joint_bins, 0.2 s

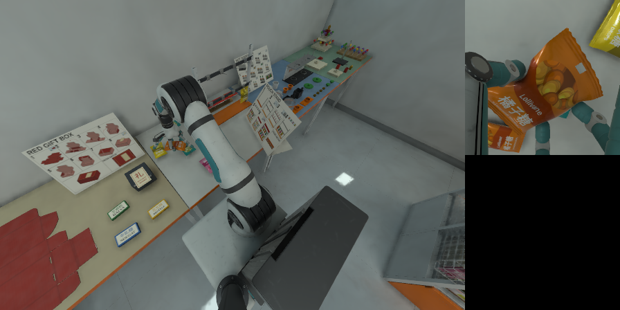R joints 3 47 83 5 51 33, 672 -13 120, -3 7 -100, 78 -62 -6, 69, tips 0 -42 147, 110 -35 132, 25 35 146, -25 35 146, -107 -35 134. Torso joints 705. Base. Camera -4 138 860, 42 -39 -82, -68 -73 0

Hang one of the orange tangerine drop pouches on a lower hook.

128 128 128 128 127 128 108 128 128 128 128 128 128 128 128 128 128 128 128 128 128 128 113 128 128 128
